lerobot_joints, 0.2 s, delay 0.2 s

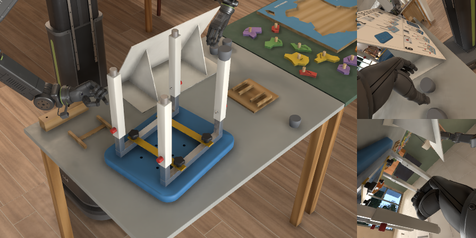R joints 26 68 -89 101 -124 -57 94, 413 -229 179, 99 14 -3, -12 96 26, 0, tips 18 37 67, 15 40 105, 5 37 63, -8 34 56, -18 33 50. L joints 68 86 -127 91 -28 38 51, 264 425 68, 0 0 -100, -18 98 0, 70, tips 12 2 105, 18 -81 105, 4 -80 105, -11 -81 102, -23 -82 89. Torso joints 790. Base. Camera 1479 -907 1203, -55 51 -66, 68 74 1
{"right_j1.pos": 26.2, "right_j2.pos": 68.1, "right_j3.pos": -89.3, "right_j4.pos": 101.1, "right_j5.pos": -123.8, "right_j6.pos": -57.2, "right_j7.pos": 94.2, "right_grip.pos": 0, "right_thumb_x.pos": 18.0, "right_thumb_y.pos": 37.2, "right_thumb_z.pos": 67.5, "right_index_x.pos": 14.6, "right_index_y.pos": 40.5, "right_index_z.pos": 104.7, "right_middle_x.pos": 5.0, "right_middle_y.pos": 36.8, "right_middle_z.pos": 62.9, "right_ring_x.pos": -8.3, "right_ring_y.pos": 33.6, "right_ring_z.pos": 55.7, "right_little_x.pos": -18.3, "right_little_y.pos": 32.9, "right_little_z.pos": 50.5, "left_j1.pos": 67.9, "left_j2.pos": 85.6, "left_j3.pos": -127.1, "left_j4.pos": 90.7, "left_j5.pos": -27.6, "left_j6.pos": 38.2, "left_j7.pos": 51.2, "left_grip.pos": 86, "left_thumb_x.pos": 12.1, "left_thumb_y.pos": 1.7, "left_thumb_z.pos": 104.7, "left_index_x.pos": 17.9, "left_index_y.pos": -80.6, "left_index_z.pos": 105.4, "left_middle_x.pos": 3.5, "left_middle_y.pos": -80.4, "left_middle_z.pos": 105.1, "left_ring_x.pos": -10.7, "left_ring_y.pos": -80.7, "left_ring_z.pos": 102.1, "left_little_x.pos": -23.3, "left_little_y.pos": -81.9, "left_little_z.pos": 89.0, "t1.pos": 789.9, "forward.pos": 0.0, "left.pos": 0.0, "turn_left.pos": 0.0}

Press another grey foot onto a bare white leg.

{"right_j1.pos": 26.1, "right_j2.pos": 68.1, "right_j3.pos": -89.3, "right_j4.pos": 101.1, "right_j5.pos": -123.8, "right_j6.pos": -57.3, "right_j7.pos": 94.2, "right_grip.pos": 0, "right_thumb_x.pos": 17.4, "right_thumb_y.pos": 36.9, "right_thumb_z.pos": 68.0, "right_index_x.pos": 14.6, "right_index_y.pos": 40.3, "right_index_z.pos": 105.0, "right_middle_x.pos": 5.0, "right_middle_y.pos": 36.4, "right_middle_z.pos": 63.1, "right_ring_x.pos": -8.2, "right_ring_y.pos": 33.4, "right_ring_z.pos": 55.6, "right_little_x.pos": -17.6, "right_little_y.pos": 32.6, "right_little_z.pos": 50.1, "left_j1.pos": 67.3, "left_j2.pos": 85.0, "left_j3.pos": -127.1, "left_j4.pos": 90.0, "left_j5.pos": -26.2, "left_j6.pos": 38.3, "left_j7.pos": 49.8, "left_grip.pos": 86, "left_thumb_x.pos": 12.1, "left_thumb_y.pos": 1.6, "left_thumb_z.pos": 104.7, "left_index_x.pos": 17.9, "left_index_y.pos": -80.7, "left_index_z.pos": 105.4, "left_middle_x.pos": 3.6, "left_middle_y.pos": -80.6, "left_middle_z.pos": 105.1, "left_ring_x.pos": -10.7, "left_ring_y.pos": -80.9, "left_ring_z.pos": 102.1, "left_little_x.pos": -23.3, "left_little_y.pos": -82.0, "left_little_z.pos": 89.1, "t1.pos": 789.9, "forward.pos": 0.0, "left.pos": 0.0, "turn_left.pos": 0.0}
